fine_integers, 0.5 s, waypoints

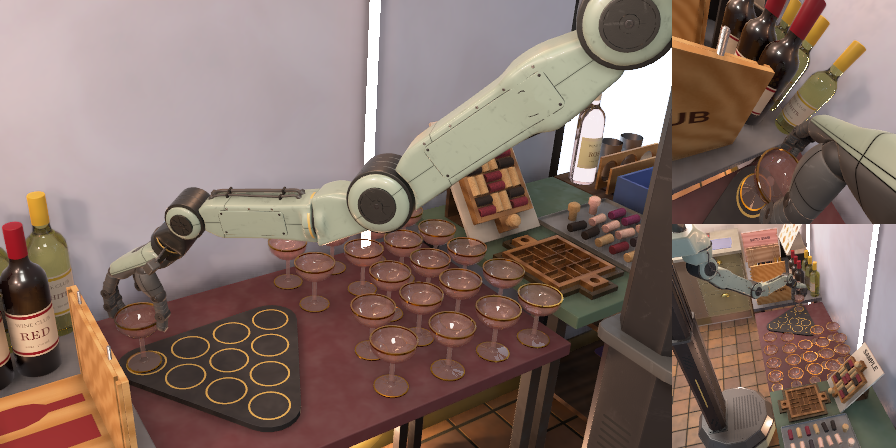R 634 504 861, 0 0 -100, 84 55 0, 86, tips 20 4 149, 31 108 150, 8 109 150, -14 51 67. Base. Camera -546 779 1638, 77 -45 -45, -50 -87 2
63418,50373,86131,-14927,-27639,-66,8565,2004,399,14850,3076,10836,14995,830,10913,15002,-1365,5076,6735,0,0,0

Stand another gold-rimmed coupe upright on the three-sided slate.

63454,50182,87759,-14927,-27639,-67,8707,1902,235,14850,3072,10897,14991,825,10980,15001,-1357,4809,7841,-1,0,9
